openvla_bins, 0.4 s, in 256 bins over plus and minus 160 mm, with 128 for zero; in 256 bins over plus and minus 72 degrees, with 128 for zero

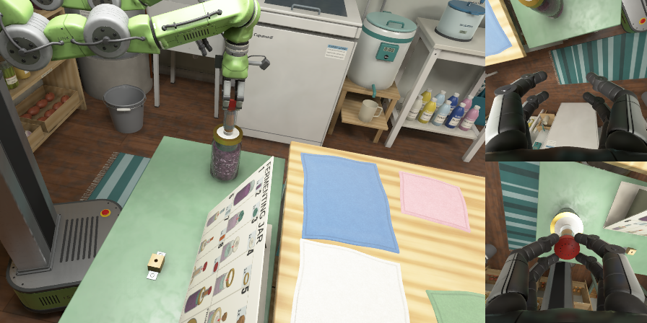R -32 -170 970, -11 74 66, 7 67 -74, 22, tips 19 -17 146, 18 21 146, -18 23 146, -18 -20 146. L -82 -362 1104, 13 78 62, -91 -16 39, 60, tips 18 38 147, 18 -37 146, -18 -37 146, -18 37 146. Base. Camera 802, 11 -74 -66

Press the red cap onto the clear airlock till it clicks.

129 131 129 128 128 128 15 128 128 128 128 128 128 128 128 128 128 128 128 128 128 128 128 128 128 122 128 128 128 128 128 128 128 128 128 128 128 128 128 128 128
